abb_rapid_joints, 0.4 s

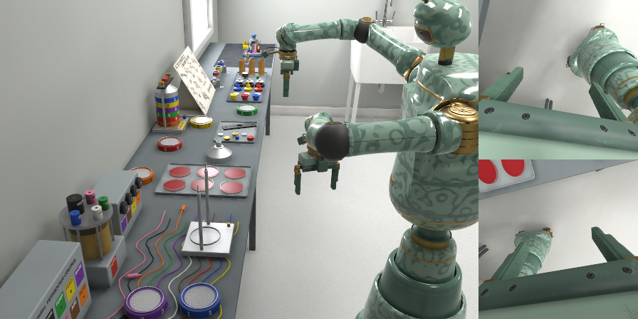R joints 126 54 -122 79 141 -104 48, 522 -404 320, 1 1 -100, 7 -100 -1, 105. L joints 95 21 -106 110 111 -90 50, 387 56 152, -1 2 -100, -91 -41 0, 110. Torso joints 368. Base. Camera 405 1398 920, 15 -88 -45, -99 -16 -1
T_ROB_R: MoveAbsJ [125.7,53.6,-122.3,79.3,141.2,-103.6,48.2], vmax, fine, tool0;
T_ROB_R: g_MoveTo 105.0;
T_ROB_L: MoveAbsJ [95.5,21.3,-106.3,109.8,111.3,-90.4,49.9], vmax, fine, tool0;
T_ROB_L: g_MoveTo 110.0;
Set_torso [368.0];
Set_base [0.0,0.0,0.0];

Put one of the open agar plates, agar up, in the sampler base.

T_ROB_R: MoveAbsJ [125.8,53.7,-122.3,79.5,141.1,-103.6,48.4], vmax, fine, tool0;
T_ROB_L: MoveAbsJ [95.5,21.3,-106.3,110.0,111.2,-90.4,50.0], vmax, fine, tool0;
Set_base [32.5,-39.6,1.5];
